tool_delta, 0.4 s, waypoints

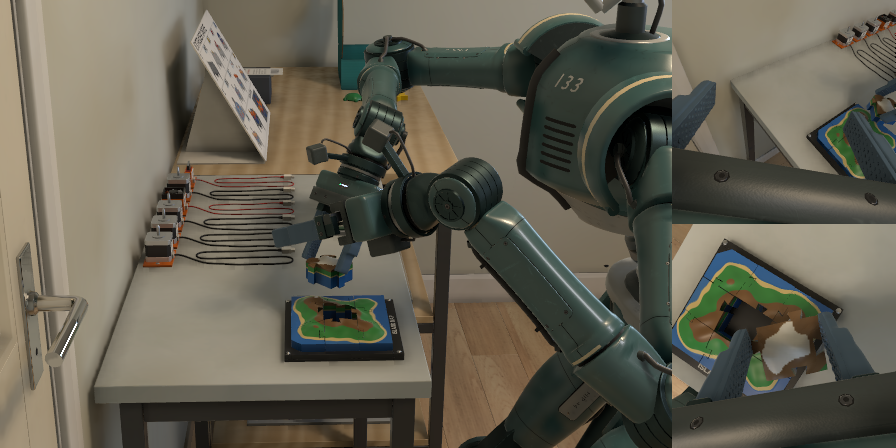R -12 579 1390, -36 86 -37, -72 -1 70, 57. L -18 427 1117, -72 40 57, 65 10 76, 110. Base. Camera 673, 0 35 94, 100 0 0

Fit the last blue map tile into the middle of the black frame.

R522462519464501561491 L500500500 B500500500
